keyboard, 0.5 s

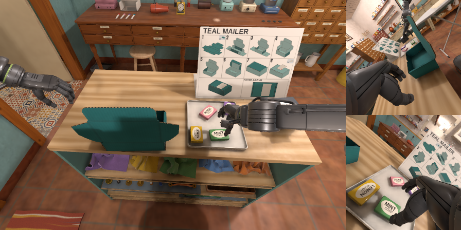R 181 464 346, -10 99 4, -2 -4 100, 66, tips 13 0 104, 20 79 106, 5 79 105, -8 34 56, -18 33 50. L -363 383 373, 13 99 4, -95 14 -27, 41, tips 13 -13 104, 18 -67 105, 4 -67 105, -11 -67 102, -23 -68 91. Base. Head 0 50. Camera 1375, 0 77 64, 100 0 0

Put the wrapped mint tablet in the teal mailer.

R> a1 L> s1
